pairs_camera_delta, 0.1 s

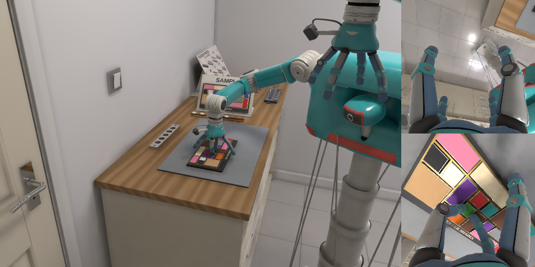R 56 73 1376, -2 90 43, 31 -41 86, 15, tips 0 -15 122, 85 0 117, 0 13 122, -85 0 116. L 295 -95 662, -2 90 43, -69 -32 65, 126, tips 0 73 123, 73 0 123, 0 -73 123, -73 0 123. Base. Camera 695, 2 -90 -43

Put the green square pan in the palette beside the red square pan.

R: position x=+0 y=+0 z=+0 grip=+9 thumb thumb_x=+0 thumb_y=-4 thumb_z=+1 index index_x=+10 index_y=+0 index_z=-8 middle middle_x=+0 middle_y=+5 middle_z=+1 ring ring_x=-10 ring_y=+0 ring_z=-8 | L: position x=+0 y=+0 z=+0 | base forward=+0 left=+0 turn_left=+0.0
